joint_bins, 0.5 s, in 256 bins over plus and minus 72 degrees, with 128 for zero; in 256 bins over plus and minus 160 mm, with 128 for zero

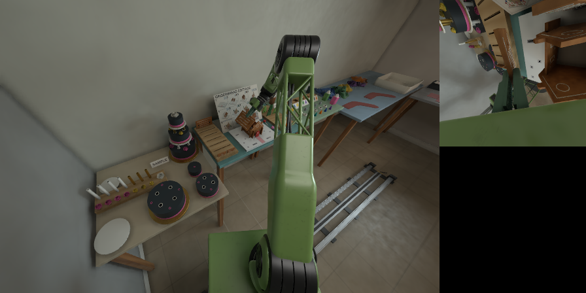R joints 13 52 82 32 80 -57, 893 -62 1021, -32 62 -72, 35 -63 -69, 5. Torso joints 710. Base. Camera 21 189 1632, 70 -5 -71, -7 -100 0

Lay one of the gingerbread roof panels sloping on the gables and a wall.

131 131 125 128 129 128 0 128 128 128 128
